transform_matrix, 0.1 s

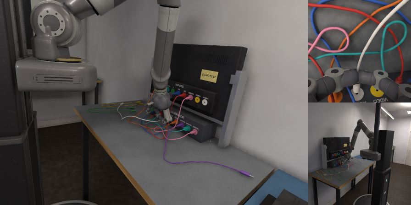R 525 101 45, 27 22 -94, -17 97 17, 0, tips 0 -13 158, 30 94 176, 0 5 161, -30 95 176. Base. Camera 93 -637 391, 43 85 -28, 90 -42 11
matrix: -0.949 -0.170 0.266 0.525 -0.114 0.970 0.215 0.101 -0.294 0.174 -0.940 0.045; gripper: 0.000; thumb: 0.000 -0.013 0.158; index: 0.030 0.094 0.176; middle: 0.000 0.005 0.161; ring: -0.030 0.095 0.176
base: 0.000 0.000 0.000

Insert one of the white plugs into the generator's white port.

matrix: -0.948 -0.172 0.266 0.534 -0.116 0.970 0.216 0.104 -0.295 0.174 -0.940 0.043; thumb: 0.000 0.009 0.142; middle: 0.000 -0.029 0.132; ring: -0.030 0.095 0.175
